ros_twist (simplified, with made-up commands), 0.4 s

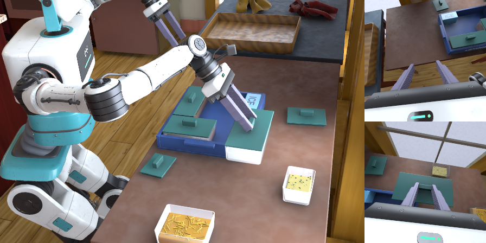R 633 -249 157, 58 -19 -79, -30 -95 0, 44. L 426 345 172, 52 -20 -83, -35 -94 1, 73. Base. Camera 496 -1321 839, -4 85 -53, 100 1 -6

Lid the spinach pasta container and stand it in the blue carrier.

right_twist: {linear: {x: -0.053, y: 0.233, z: 0.000}, angular: {x: -0.01, y: -0.02, z: -0.01}}
right_gripper: {position: 0.033}
left_twist: {linear: {x: 0.000, y: 0.000, z: 0.000}, angular: {x: 0.00, y: 0.00, z: 0.00}}
left_gripper: {position: 0.073}
cmd_vel: {linear: {x: 0.000, y: 0.000}, angular: {z: 0.000}}
